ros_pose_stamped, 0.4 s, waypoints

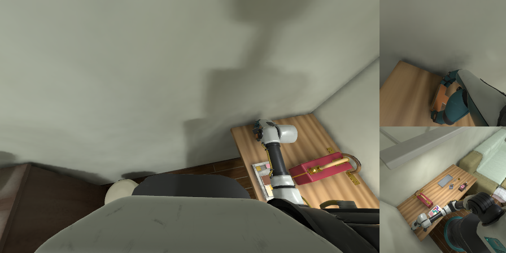R 446 -368 818, 0 0 -100, 100 -6 0, 65, tips 15 7 124, 23 87 125, 7 88 125, -10 40 66, -22 39 59. Base. Camera 57 -3 1544, 50 2 -86, 3 -100 0
pose: {position: {x: 0.4460, y: -0.3680, z: 0.8184}, orientation: {x: 0.729, y: 0.684, z: 0.002, w: 0.001}}
gripper: {position: 0.0655}
thumb: {thumb_x: 0.0152, thumb_y: 0.0068, thumb_z: 0.1241}
index: {index_x: 0.0233, index_y: 0.0869, index_z: 0.1252}
middle: {middle_x: 0.0065, middle_y: 0.0877, middle_z: 0.1252}
ring: {ring_x: -0.0097, ring_y: 0.0401, ring_z: 0.0660}
little: {little_x: -0.0215, little_y: 0.0392, little_z: 0.0594}
base: {forward: 0.0000, left: 0.0000, turn_left: 0.000}

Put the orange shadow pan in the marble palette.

pose: {position: {x: 0.4453, y: -0.3678, z: 0.8260}, orientation: {x: 0.726, y: 0.687, z: 0.002, w: 0.001}}
gripper: {position: 0.0498}
thumb: {thumb_x: 0.0156, thumb_y: 0.0144, thumb_z: 0.1241}
index: {index_x: 0.0234, index_y: 0.0834, index_z: 0.1252}
middle: {middle_x: 0.0065, middle_y: 0.0851, middle_z: 0.1253}
ring: {ring_x: -0.0097, ring_y: 0.0401, ring_z: 0.0630}
little: {little_x: -0.0205, little_y: 0.0392, little_z: 0.0564}
base: {forward: -0.0001, left: 0.0002, turn_left: 0.000}
